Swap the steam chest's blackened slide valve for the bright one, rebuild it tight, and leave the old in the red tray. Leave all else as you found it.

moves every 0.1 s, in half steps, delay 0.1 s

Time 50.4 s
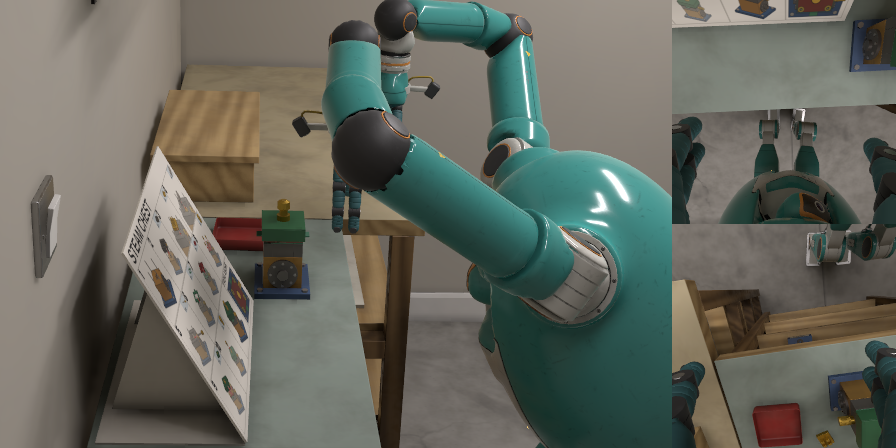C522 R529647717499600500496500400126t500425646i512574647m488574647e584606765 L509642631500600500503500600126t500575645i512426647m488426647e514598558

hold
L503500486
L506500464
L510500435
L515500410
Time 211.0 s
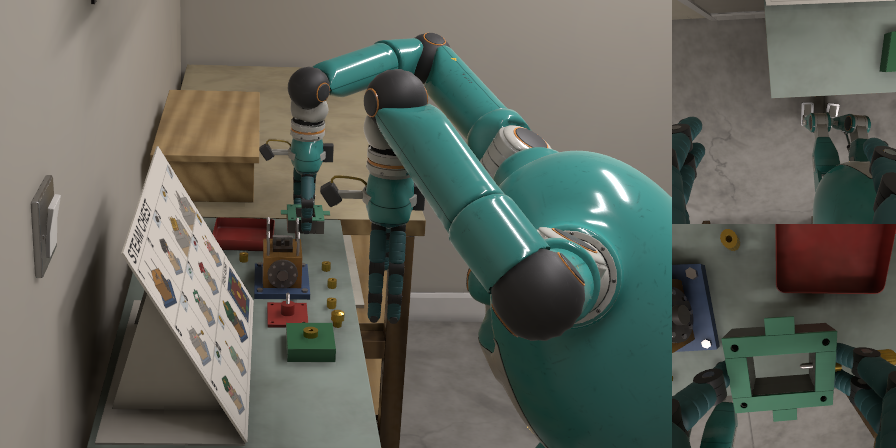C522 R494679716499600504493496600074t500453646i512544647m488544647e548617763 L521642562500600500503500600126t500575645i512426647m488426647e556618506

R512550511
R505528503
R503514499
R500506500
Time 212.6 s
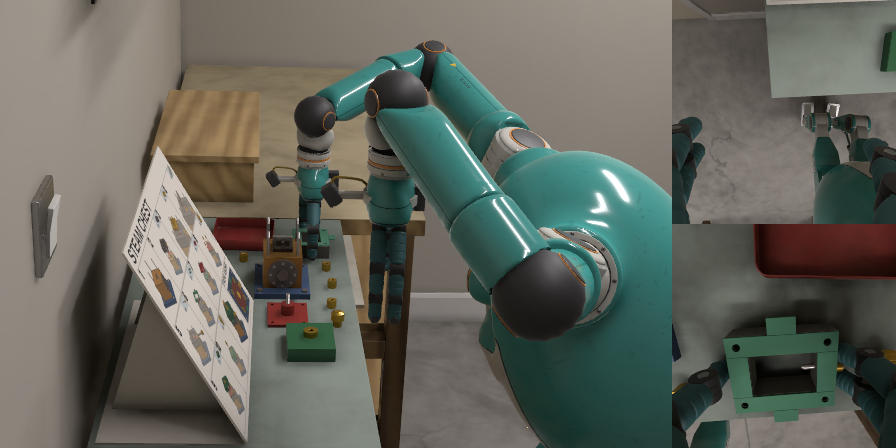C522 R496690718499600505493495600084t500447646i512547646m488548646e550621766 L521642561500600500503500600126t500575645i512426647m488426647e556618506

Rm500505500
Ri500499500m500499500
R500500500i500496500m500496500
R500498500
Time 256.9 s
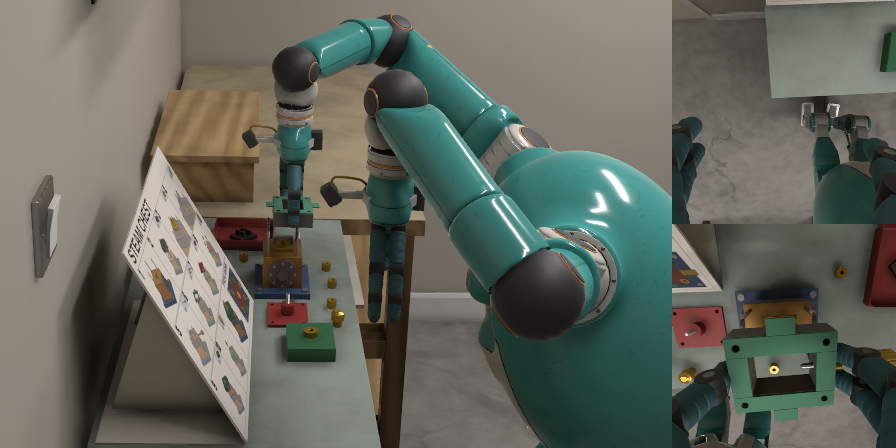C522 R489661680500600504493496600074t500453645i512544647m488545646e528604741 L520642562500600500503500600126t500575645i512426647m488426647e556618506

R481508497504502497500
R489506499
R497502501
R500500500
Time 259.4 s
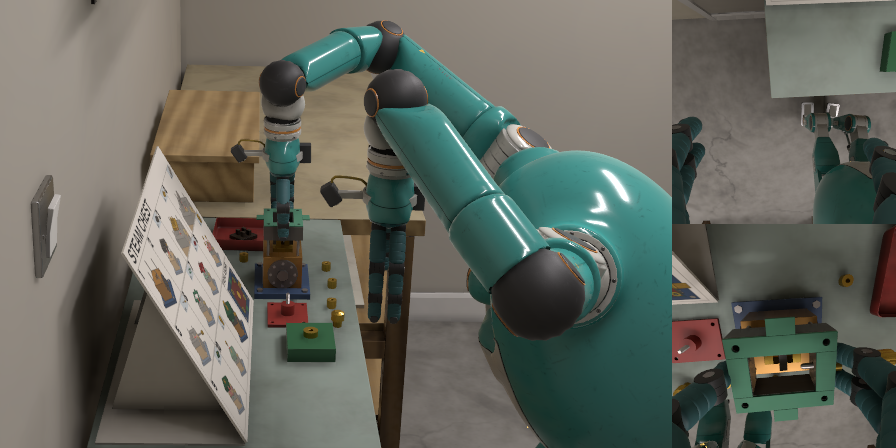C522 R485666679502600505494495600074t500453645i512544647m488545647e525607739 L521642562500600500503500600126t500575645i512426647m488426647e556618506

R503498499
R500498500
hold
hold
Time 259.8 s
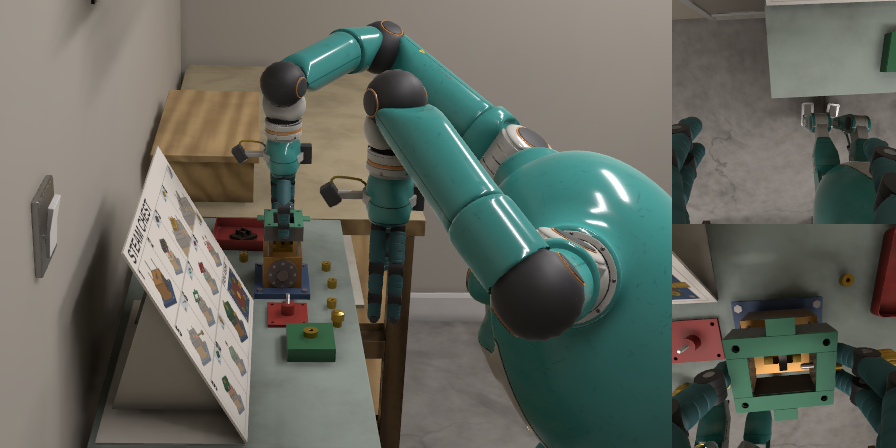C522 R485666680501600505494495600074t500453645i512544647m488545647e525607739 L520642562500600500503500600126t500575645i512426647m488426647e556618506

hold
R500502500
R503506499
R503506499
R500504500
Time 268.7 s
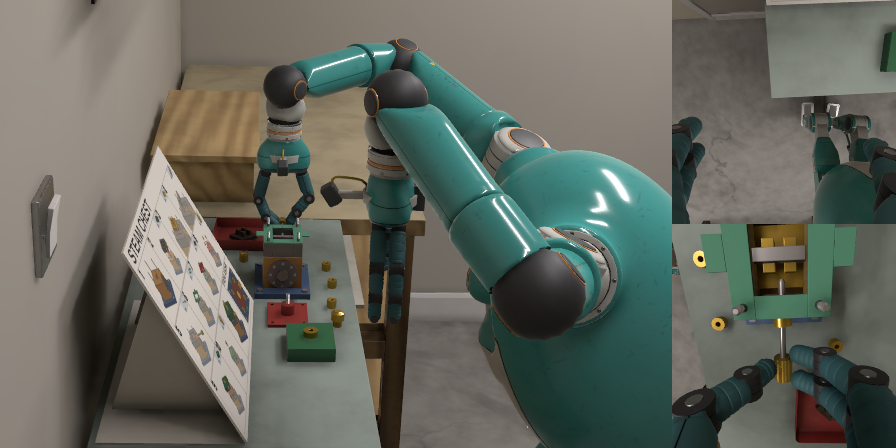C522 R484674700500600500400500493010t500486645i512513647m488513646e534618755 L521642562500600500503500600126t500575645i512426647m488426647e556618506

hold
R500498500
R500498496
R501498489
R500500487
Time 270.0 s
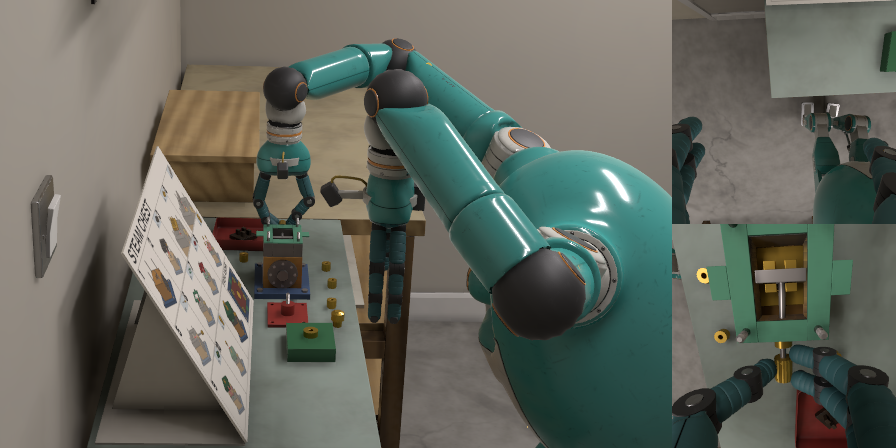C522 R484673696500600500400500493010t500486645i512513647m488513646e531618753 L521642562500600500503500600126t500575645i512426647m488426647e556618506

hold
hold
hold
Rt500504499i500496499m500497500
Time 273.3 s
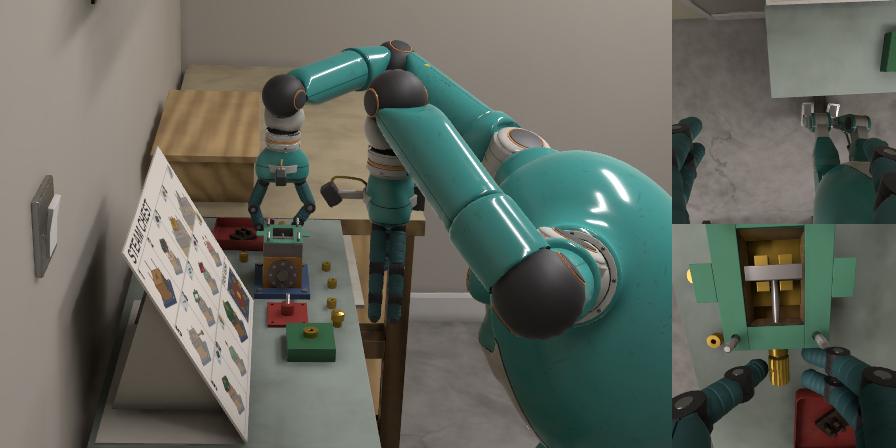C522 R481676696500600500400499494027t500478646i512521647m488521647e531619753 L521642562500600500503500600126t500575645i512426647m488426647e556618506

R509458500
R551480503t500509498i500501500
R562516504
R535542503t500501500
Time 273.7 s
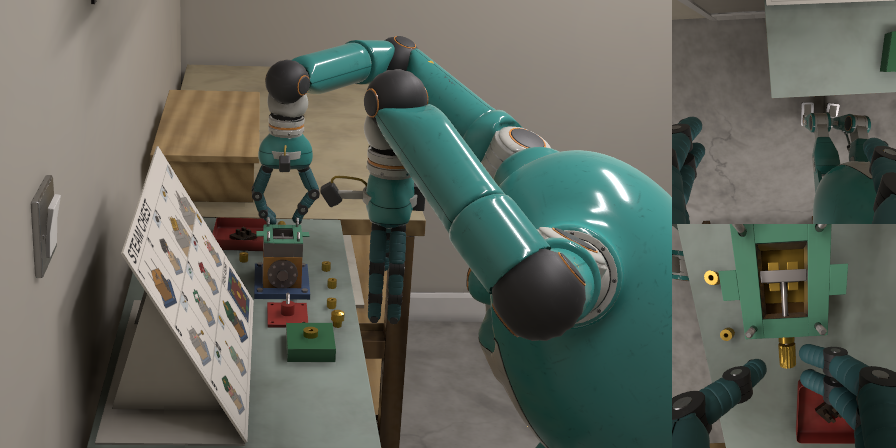C522 R486671696499600500400499493026t500478645i512521647m488521647e532617753 L521642562500600500503500600126t500575645i512426647m488426647e556618506

R491542500
R449524497i500491499e468506476
R437484495e469492469
R467458498i500498500e486482479
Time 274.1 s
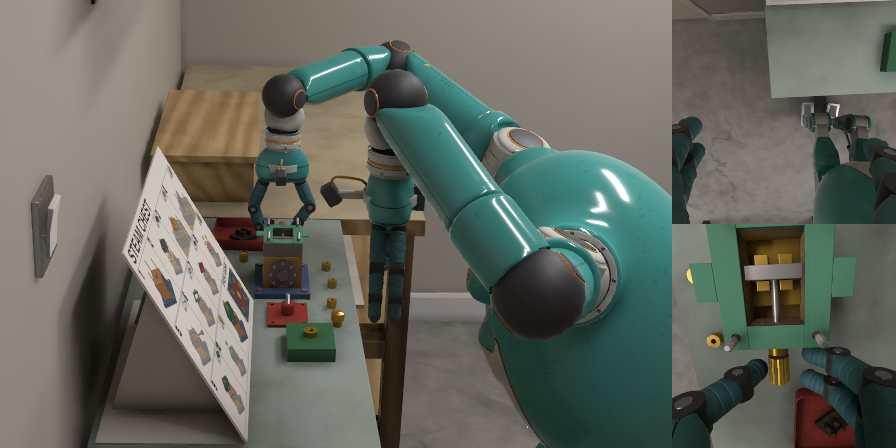C522 R481676696499600500400499494027t500477646i512522647m488521647e531619753 L521642562500600500503500600126t500575645i512426647m488426647e556618506

R510458499e509484500
R551480503t500510498
R562518504t500505499
R535542503t500501500
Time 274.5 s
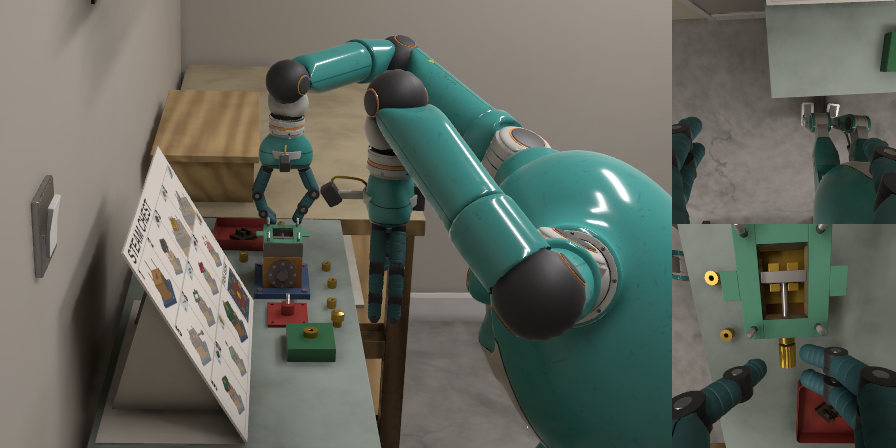C522 R486671696499600500400499493026t500478646i512521647m488521647e533616753 L521642562500600500503500600126t500575645i512426647m488426647e556618506

R491542500
R449524497t500499500i500491499
R438484496
R467458498i500498499
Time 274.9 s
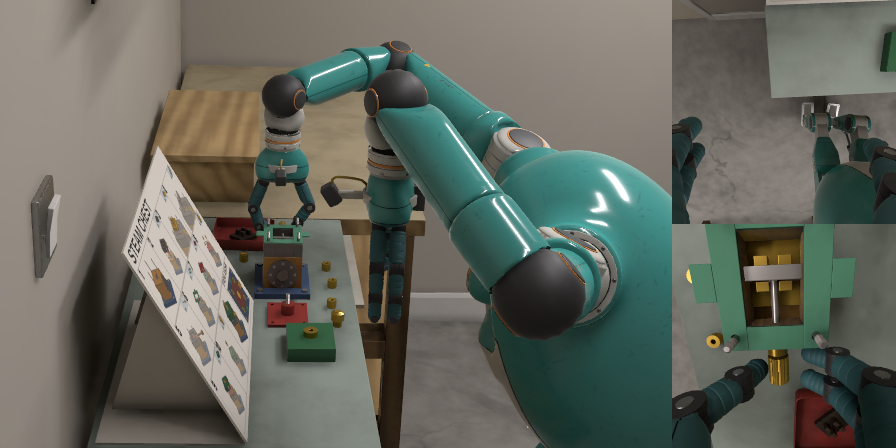C522 R481676696499600500400499494026t500478646i512521647m488521647e531619753 L521642562500600500503500600126t500575645i512426647m488426647e556618506

R509458500e512480502
R551480503t500510498i500501500e535484524
R562516504t500505499i500501500
R535542503t500501499
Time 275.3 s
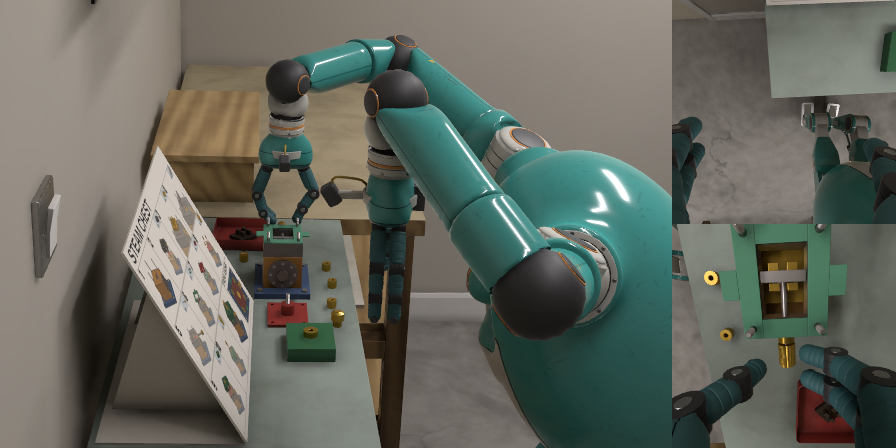C522 R486671696499600500400499493026t500478646i512521647m488521647e533616753 L521642562500600500503500600126t500575645i512426647m488426647e556618506

R491542500
R449526497t500499500i500492500
R438486496i500494499
R467458498i500498500
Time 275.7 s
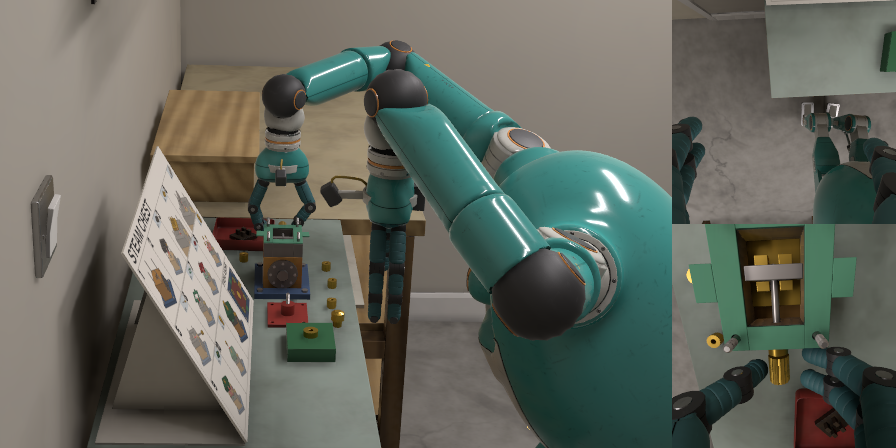C522 R481676696500600500400500494027t500477645i512522647m488521647e531619753 L521642562500600500503500600126t500575645i512426647m488426647e556618506

R509458500
R551480503t500509498e535484524
R562516504
R535540503t500501500
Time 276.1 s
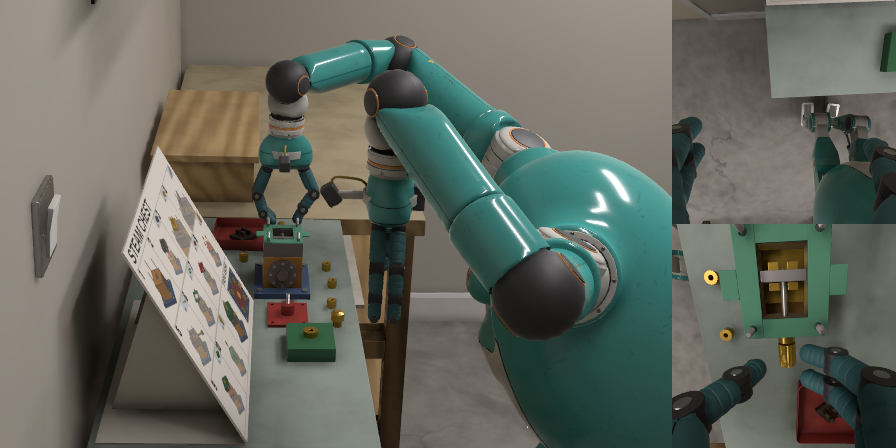C522 R486671696499600500400499493026t500478645i512521647m488521647e533616753 L521642562500600500503500600126t500575645i512426647m488426647e556618506

R491542500
R449524497i500491499
R438484496
R468458496i500498500
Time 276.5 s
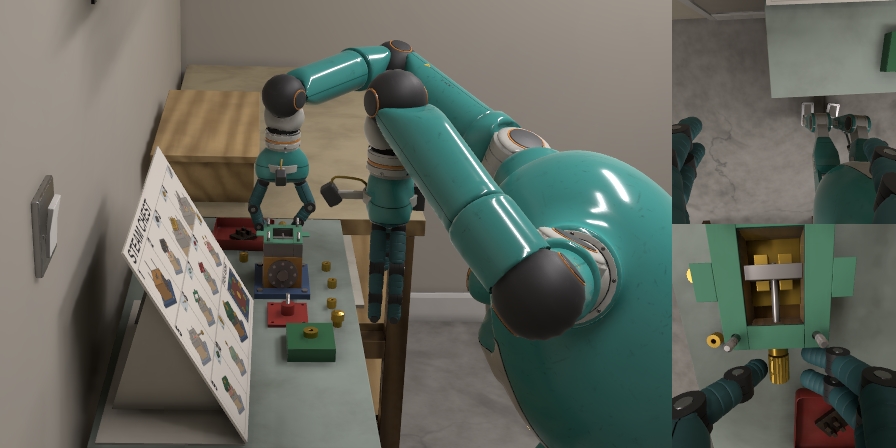C522 R481676696500600500400500494027t500477646i512521647m488521647e531619753 L521642562500600500503500600126t500575645i512426647m488426647e556618506

R501456498
R522472501t500509498i500501500
R529494502
R517500502t500501500
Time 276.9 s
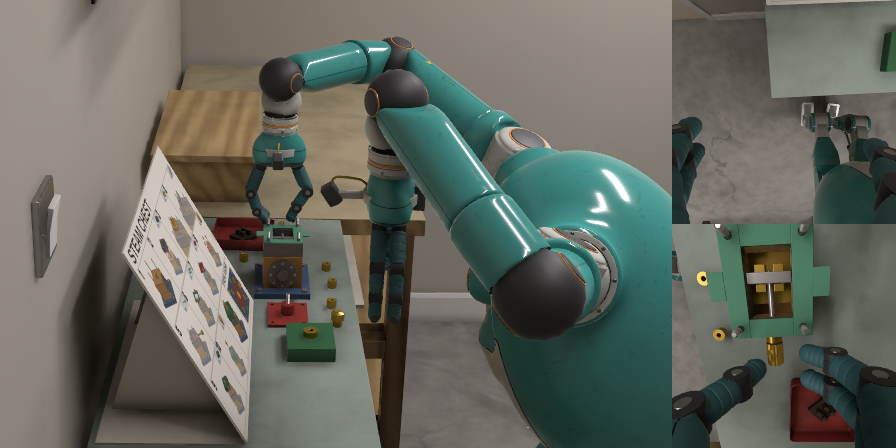C522 R483670696499600500400499493026t500478646i512521647m488521647e531617752 L521642562500600500503500600126t500575645i512426647m488426647e556618506

hold
hold
hold
R507506499
R516512500
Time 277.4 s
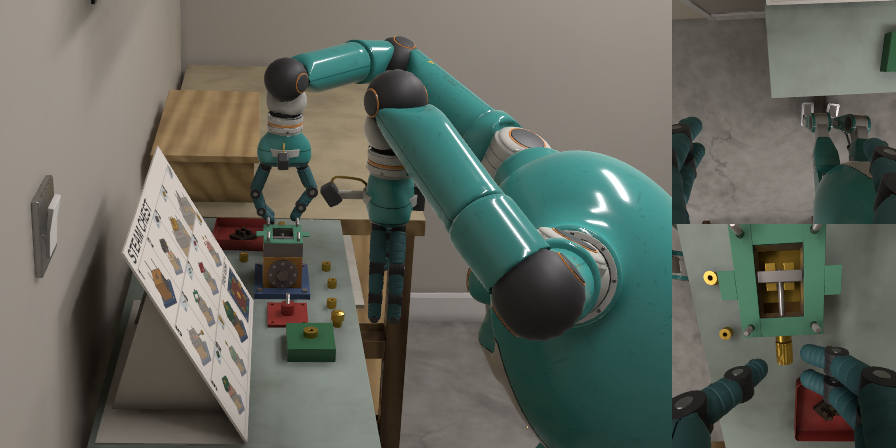C522 R484670696499600500400499493026t500478646i512521647m488521647e532617753 L521642562500600500503500600126t500575645i512426647m488426647e556618506

R521508503e515496510
R523506503e517494511
R516524500
R503544499i500496499
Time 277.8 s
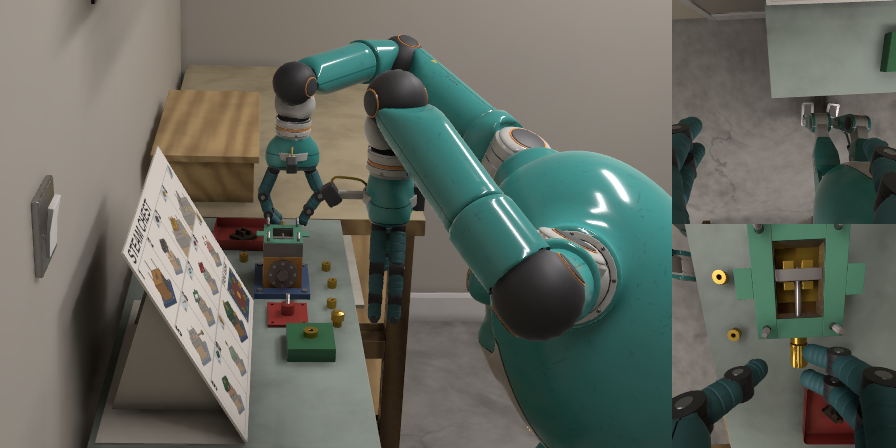C522 R488671696499600500400499493028t500478646i512525647m488521647e535616755 L521642562500600500503500600126t500575645i512426647m488426647e556618506

R469536499i500492499
R436502497i500490498
R447468496i500497500
R488456498
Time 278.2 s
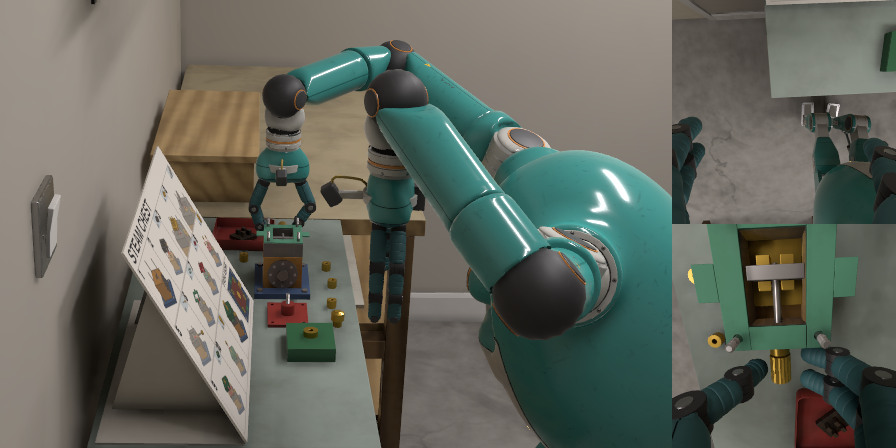C522 R481676696499600500400499494026t500478646i512521646m488521647e530619752 L521642562500600500503500600126t500575645i512426647m488426647e556618506

R533466502t500508498
R564498503t500509497i500501500e539488528
R550532504t500503499
R512544502t500500499
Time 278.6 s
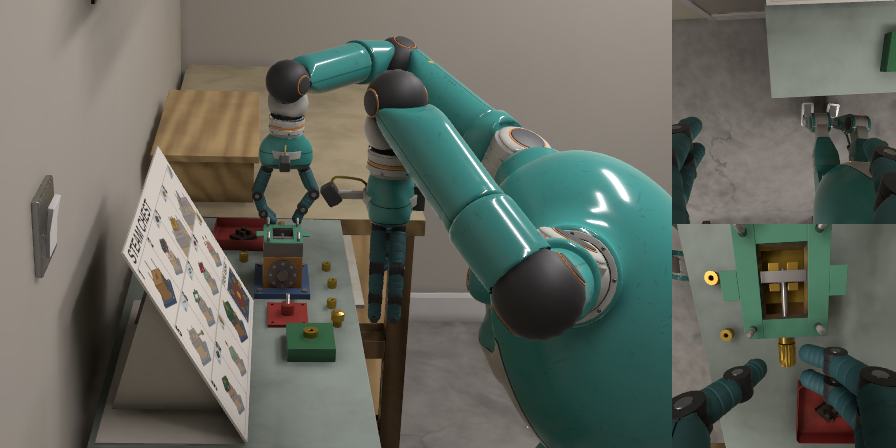C522 R487671696499600500400499493025t500478646i512521647m488521647e534616754 L521642562500600500503500600126t500575645i512426647m488426647e556618506

R469536499t500499501i500495500
R437506495i500491499
R450470496i500496500
R489454499i500499500
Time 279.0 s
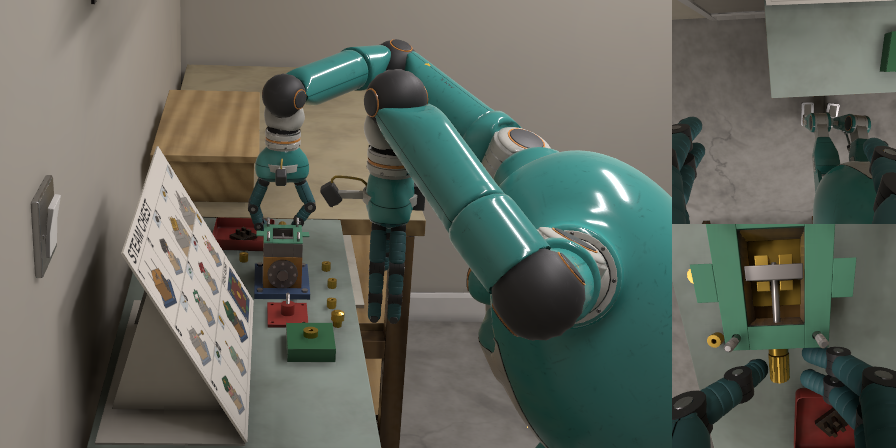C522 R481676696499600500400499494027t500478646i512522647m488521647e530618752 L521642562500600500503500600126t500575645i512426647m488426647e556618506

R531466501t500507498
R563498505t500508497
R550530504t500502499
R513546500e505506507
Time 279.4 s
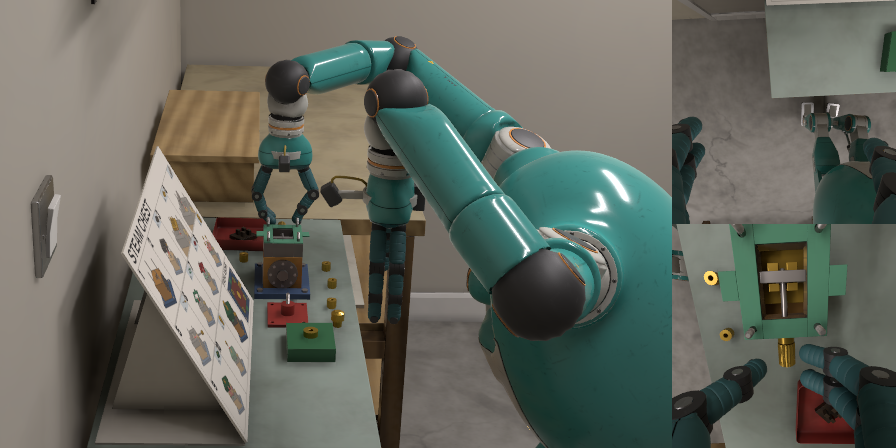C522 R486671696499600500400499493026t500478646i512521647m488521647e533617754 L521642562500600500503500600126t500575645i512426647m488426647e556618506

R469538499
R437504495i500491498
R450470496i500497499
R488454501
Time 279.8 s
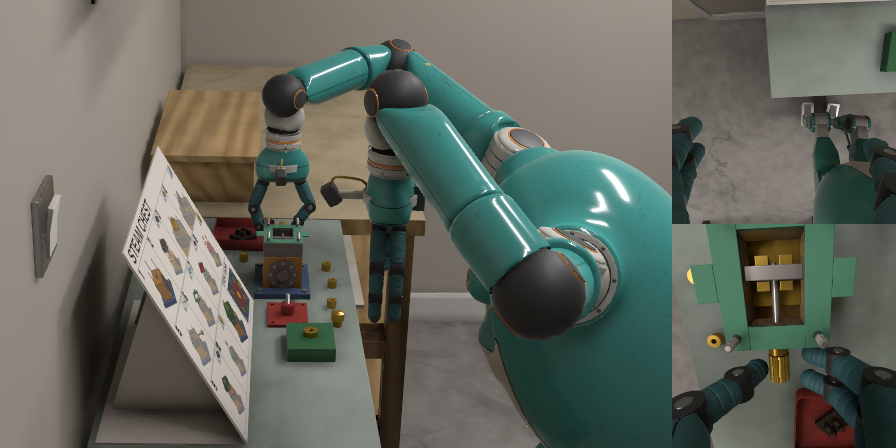C522 R481676696499600500400499494026t500478645i512522647m488521647e530618752 L521642562500600500503500600126t500575645i512426647m488426647e556618506

R531466501
R564498503t500508498
R550530504t500502499
R512546502
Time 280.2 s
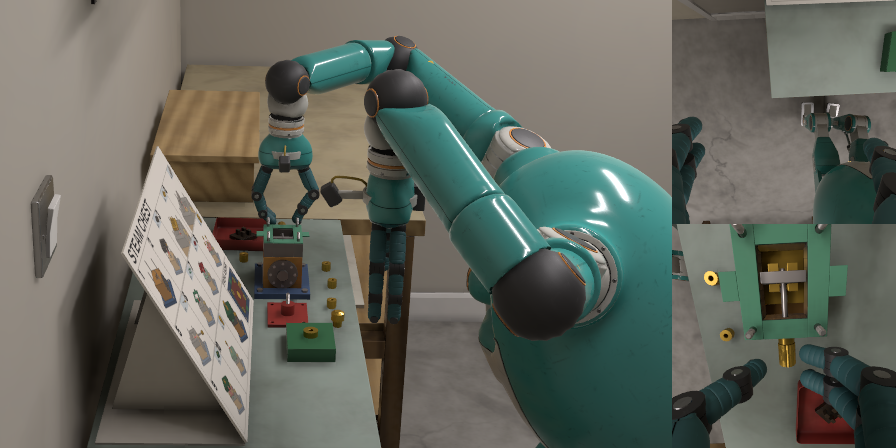C522 R487671696499600500400499493026t500478645i512521646m488521647e533617754 L521642562500600500503500600126t500575645i512426647m488426647e556618506

R469538499t500499500e478508486
R438506496i500491499e464500469
R450468496i500497500e476490473
R488454498e497484489
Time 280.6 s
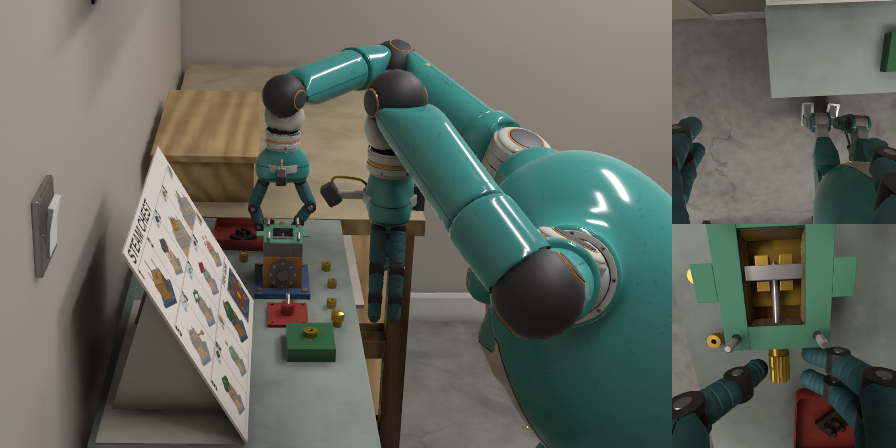C522 R481676696499600500400499494026t500478645i512522647m488521647e530618752 L520642562500600500503500600126t500575645i512426647m488426647e556618506

R531466501t500507499
R563498505t500508499
R550532504t500503500
R512546502t500501500
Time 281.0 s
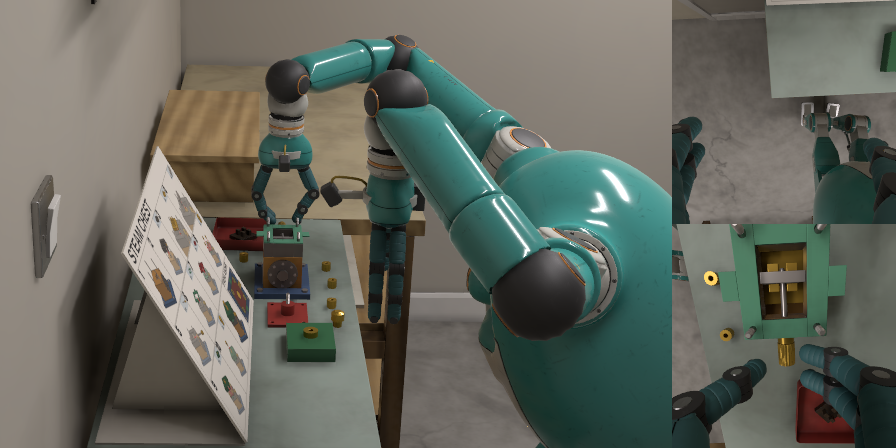C522 R486671696499600500400499493026t500478646i512521647m488521647e534616754 L521642562500600500503500600126t500575645i512426647m488426647e556618506

R470538500t500499500
R438506496i500491499
R450468496i500497499e476488473
R488454498e499482490
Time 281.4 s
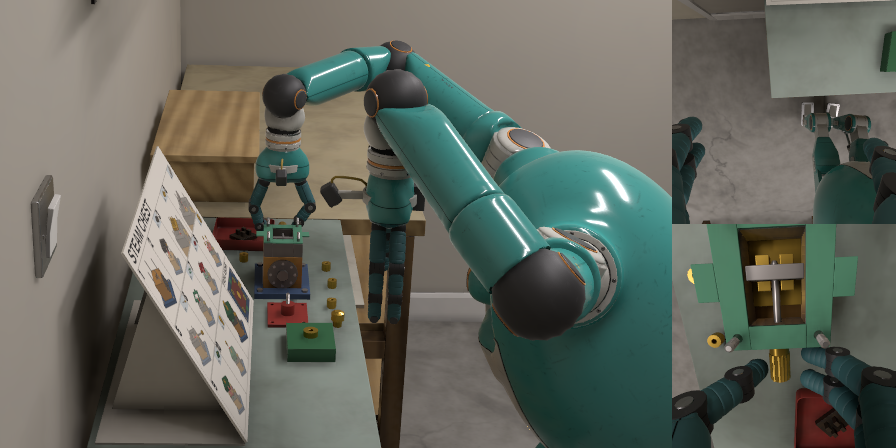C522 R481676696499600500400499494026t500478646i512521647m488521647e530619753 L521642562500600500503500600126t500575645i512426647m488426647e556618506

R531466501t500507498i500501500e523484512
R563500505t500508498e537494529
R550532504t500502499
R512546502
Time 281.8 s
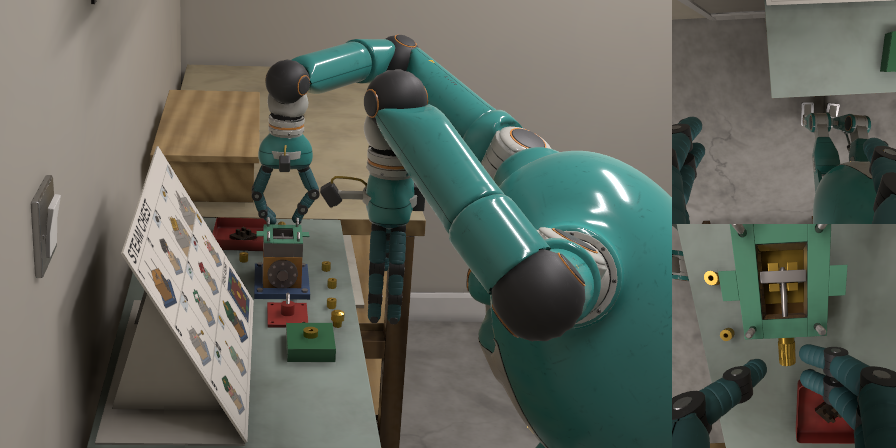C522 R487671696499600500400499493026t500478645i512521647m488521647e534616754 L521642562500600500503500600126t500575645i512426647m488426647e556618506

R469538499t500499500i500495500
R437506495i500491499
R450468496i500497500
R489454499i500499500
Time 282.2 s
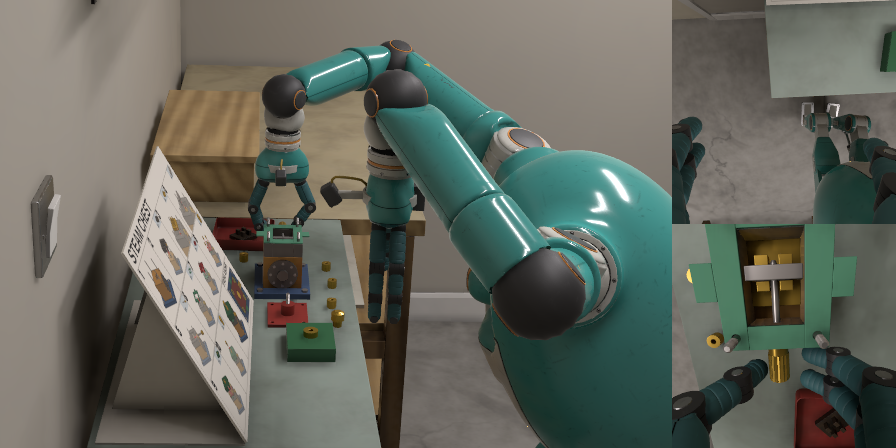C522 R481676696499600500400499494027t500477645i512522647m488521647e530619752 L520642562500600500503500600126t500575645i512426647m488426647e556618506

R531466501t500507499
R563498505t500508499e538490527
R550530504t500502500
R513544500
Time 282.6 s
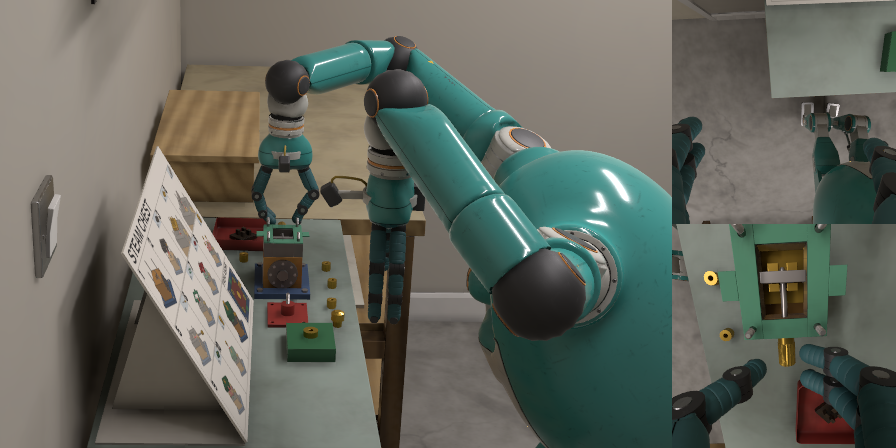C522 R486671696499600500400499493026t500478646i512521647m488521647e534616754 L520642562500600500503500600126t500575645i512426647m488426647e556618506

R470538497
R438508496i500491499
R449470497i500497499
R485454499
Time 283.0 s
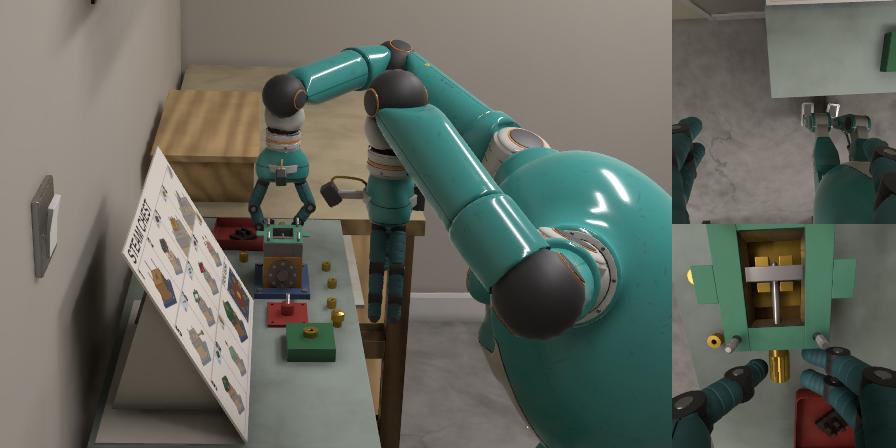C522 R481676696499600500400499494026t500478646i512522647m488521647e530618752 L520642562500600500503500600126t500575645i512426647m488426647e556618506

R513460500t500507498
R530484503t500509497
R524498502t500503499
R509500500t500501500
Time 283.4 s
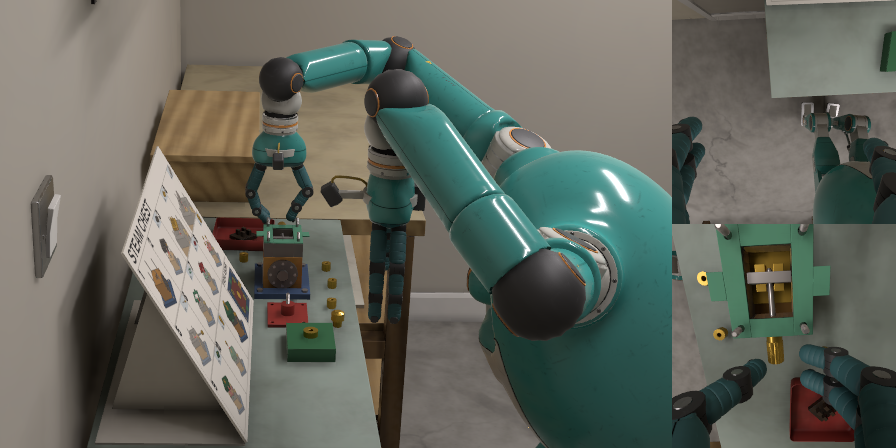C522 R483669696499600500400499493026t500478645i512521646m488521647e532617753 L521642562500600500503500600126t500575645i512426647m488426647e556618506

Rt500499501
hold
R500502500499500502500t500499500
R503504499498500512500e517494511
R504508500499500527500
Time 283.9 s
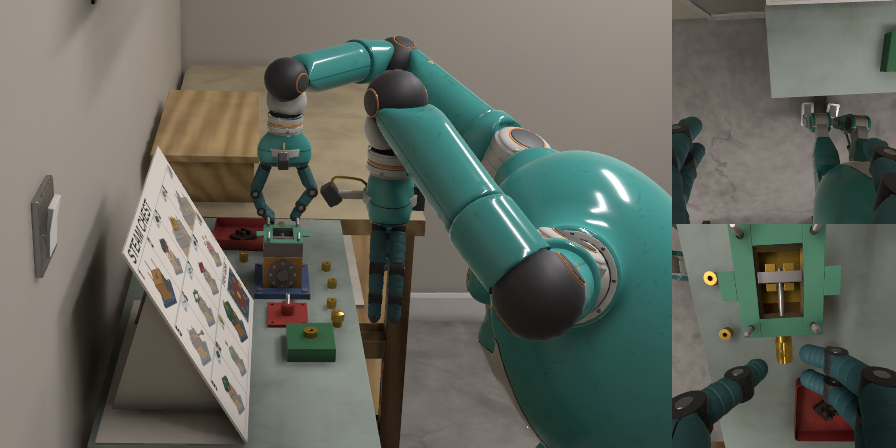C522 R484670696499600500400499493025t500478646i512521646m488521647e532617753 L521642562500600500503500600126t500575645i512426647m488426647e556618506

R505514498497500539500
R508518498496500546500
R508514498496500541500
R505510496497500530500
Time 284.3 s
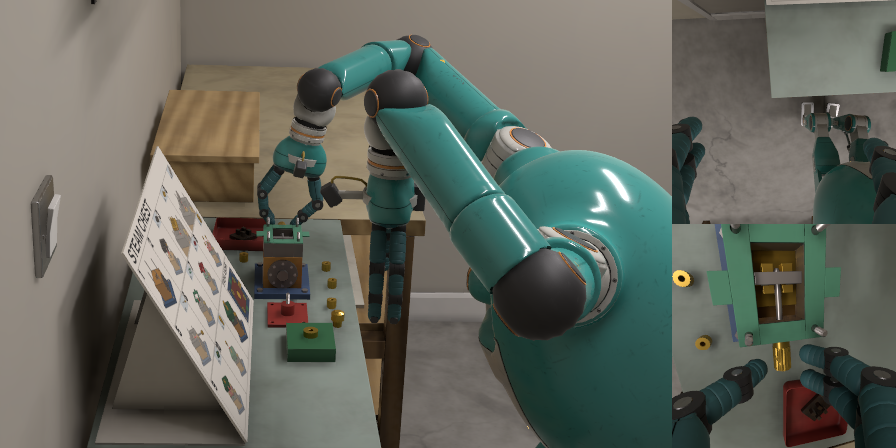C522 R484672696472596498404472494026t500478645i512521646m488521647e541617760 L521642562500600500503500600126t500575645i512426647m488426647e557618506

R501506498499500515500
R500502500
hold
hold
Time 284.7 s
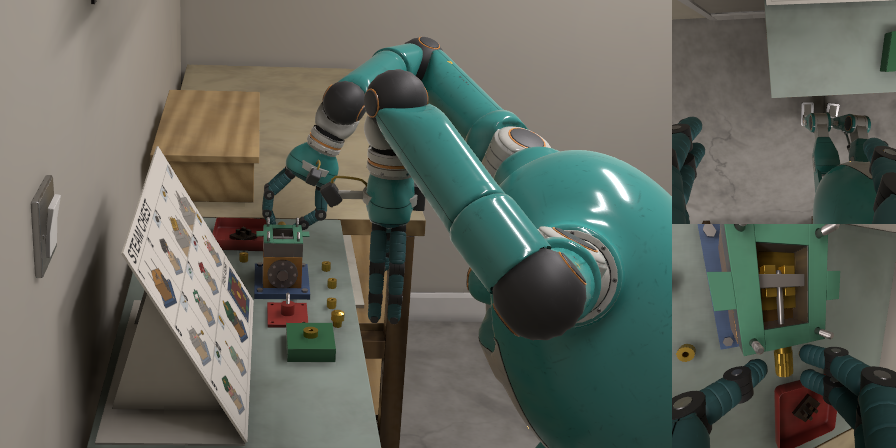C522 R485674695459591497409459494026t500478645i512521646m488521647e544619762 L521642562500600500503500600126t500575645i512426647m488426647e557618506

Rt500505500i500496500m500495500
hold
Rt500505500i500496500m500495500
Rt500505500i500496500m500495500
Rt500505500i500496500m500495500
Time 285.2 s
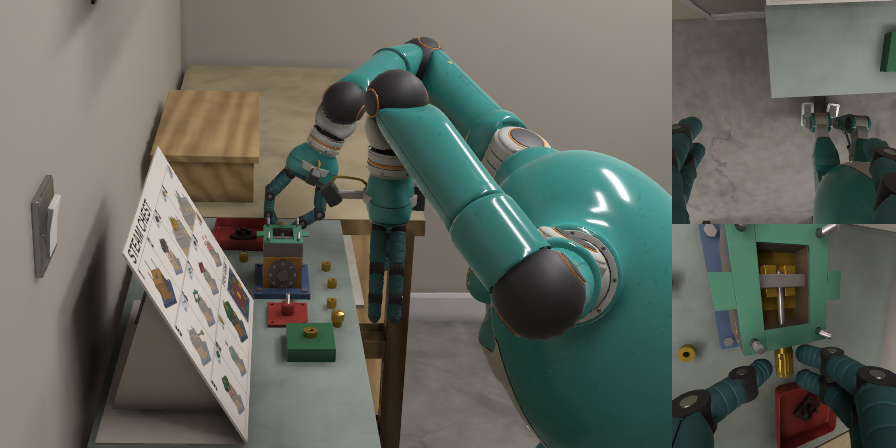C522 R485674695459591497409459494017t500482645i512517646m488517647e544619762 L521642562500600500503500600126t500575645i512426647m488426647e557618506

Rt500505500i500496500m500495500
Rt500499500i500498500m500494500
Rt500499500i500501500m500494500
Rt500502499i500499499m500499499
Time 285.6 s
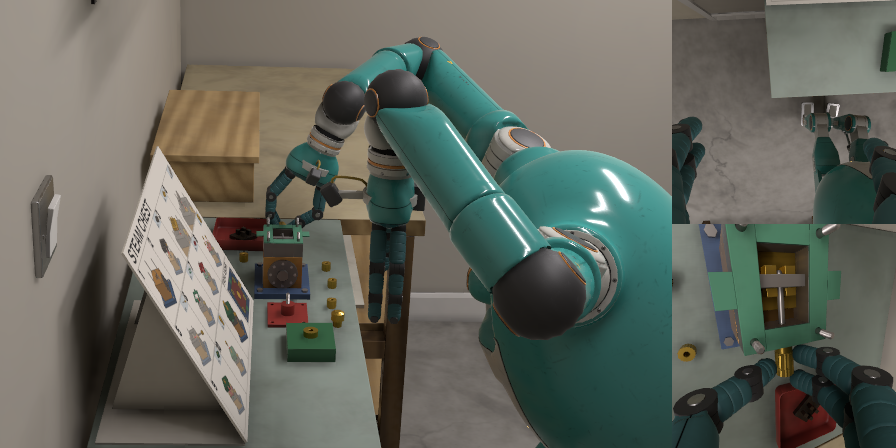C522 R485674695459591497409459494010t500485646i512515647m488511647e544618762 L521642562500600500503500600126t500575645i512426647m488426647e557618506

Rt500515494i500490496m500492496
Rt500524488i500482492m500484491
Rt500521490i500484494m500486493
Rt500522489i500480492
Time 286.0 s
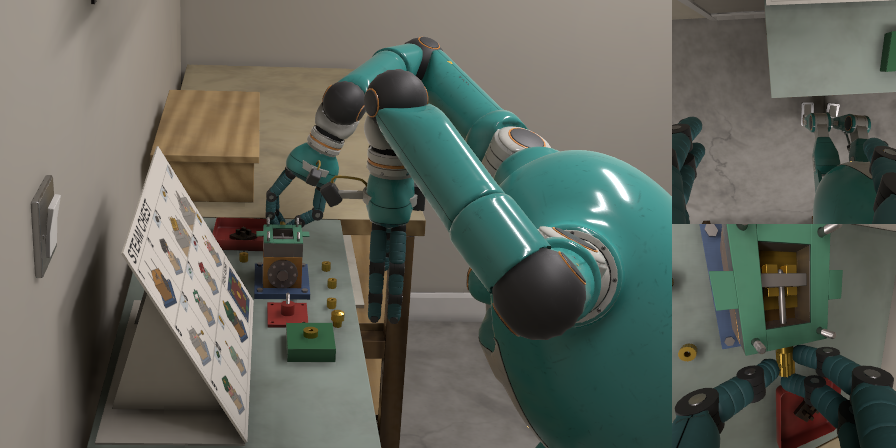C522 R485674695459591497409459495002t500489645i512514646m488501643e544619762 L521642562500600500503500600126t500575645i512426647m488426647e556618506

Rt500524486i500476489m500497499
R496498500501498494500t500527484i500473487m500497499
R494498499503498479500t500529481i500471485m500495498
R491496500502500467500
